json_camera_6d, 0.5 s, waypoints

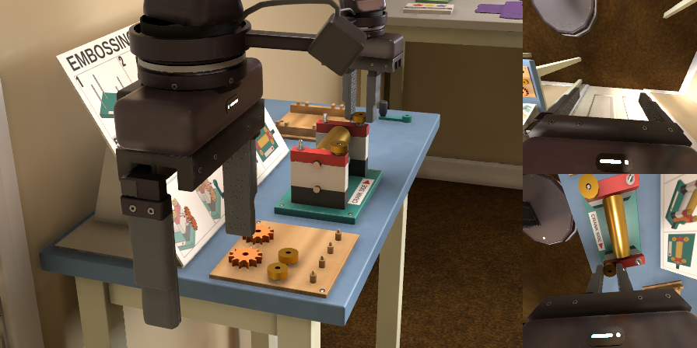R 151 -94 1162, 3 92 39, -88 -16 44, 23. L -37 54 495, 3 92 39, -35 37 -86, 110. Base. Camera 484, -2 -92 -39
{"right": {"position": [0.151, -0.094, 1.162], "rotation": [-0.472, 0.355, -0.807, -0.881, -0.162, 0.444], "gripper": 0.023}, "left": {"position": [-0.037, 0.054, 0.495], "rotation": [0.935, 0.115, -0.337, -0.355, 0.373, -0.857], "gripper": 0.110}, "base": [0.000, 0.000, 0.000]}

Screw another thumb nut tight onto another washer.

{"right": {"position": [0.151, -0.094, 1.162], "rotation": [-1.000, 0.019, 0.023, 0.014, -0.388, 0.922], "gripper": 0.015}, "left": {"position": [-0.037, 0.054, 0.494], "rotation": [0.935, 0.115, -0.337, -0.355, 0.374, -0.857], "gripper": 0.110}, "base": [0.000, 0.000, 0.000]}
